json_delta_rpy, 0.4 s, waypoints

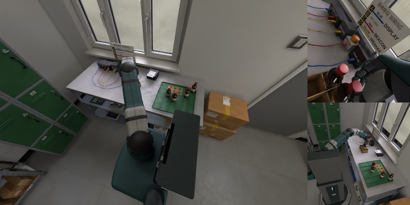R 460 -632 891, 0 1 -100, 52 -86 -1, 19, tips 15 29 124, 24 64 126, 6 63 125. Base. Head -72 54. Camera -37 103 1606, 18 -55 -81, -95 -32 0

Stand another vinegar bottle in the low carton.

{"arm": {"position": {"x": 0.8, "y": -0.6, "z": -17.0}, "rotation": {"roll": -0.5, "pitch": -0.2, "yaw": 0.0}, "grip": 0.05, "thumb": {"thumb_x": 2.8, "thumb_y": 23.1, "thumb_z": -8.1}, "index": {"index_x": -2.5, "index_y": -14.0, "index_z": -4.8}, "middle": {"middle_x": 0.3, "middle_y": -9.4, "middle_z": -3.8}}, "base": {"forward": 0.1, "left": 0.0, "turn_left": 0.0}}
